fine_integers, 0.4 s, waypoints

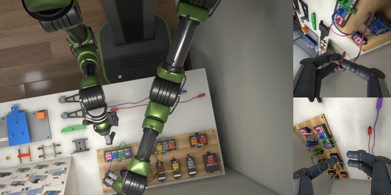R 475 -154 142, 27 21 -94, -95 20 -23, 21, tips 0 -19 129, 12 18 131, -12 19 131. L 679 -217 129, -19 -64 -74, 80 33 -50, 0, tips 0 6 127, 12 -10 131, -12 3 126. Base. Camera 461 -22 1401, -7 2 -100, 18 98 0
47456,-15352,14204,-17965,21344,-162,2058,0,-1925,12928,1152,1790,13051,-1152,1897,13120,67930,-21703,12850,13717,24342,-10498,0,0,601,12650,1151,-1019,13130,-1152,252,12650,0,0,0

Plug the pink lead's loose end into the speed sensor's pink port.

47500,-15297,14239,-17943,21319,-126,2049,0,-1931,12922,1151,1739,12993,-1152,1871,13107,69261,-22712,12940,14514,24073,-9590,0,0,-1199,11200,1151,931,11830,-1152,1302,11950,-2,53,4
